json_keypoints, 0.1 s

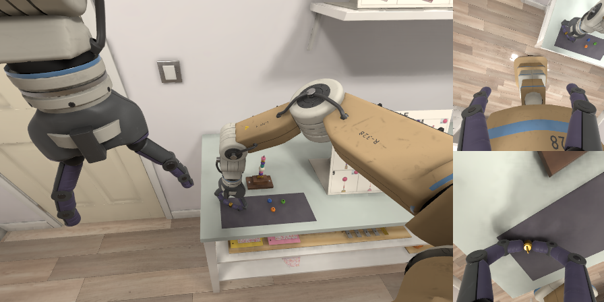R 428 -196 0, 0 0 -100, -80 -61 0, 11, tips 0 -15 130, 0 12 130. L 284 23 383, 0 0 -100, 0 -100 0, 126, tips 0 75 146, 0 -74 147. Base. Camera 95 -34 606, 68 -29 -67, -40 -92 0
{"right": {"points": [428.3, -196.4, 120.3, 440.5, -186.9, 0.3, 416.1, -205.5, 0.2], "thumb": [0.0, -15.1, 129.5], "index": [0.0, 12.1, 130.1]}, "left": {"points": [283.9, 23.0, 503.5, 283.7, -49.8, 383.3, 283.6, 96.3, 383.6], "thumb": [0.0, 74.6, 146.0], "index": [0.0, -74.0, 146.6]}, "base": [0.0, 0.0, 0.000]}

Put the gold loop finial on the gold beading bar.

{"right": {"points": [428.3, -196.4, 120.3, 436.4, -190.1, 0.3, 420.5, -202.2, 0.3], "thumb": [0.0, -12.1, 127.6], "index": [0.0, 7.8, 127.8]}, "left": {"points": [283.8, 22.9, 503.5, 283.6, -49.9, 383.4, 283.6, 96.2, 383.7]}}
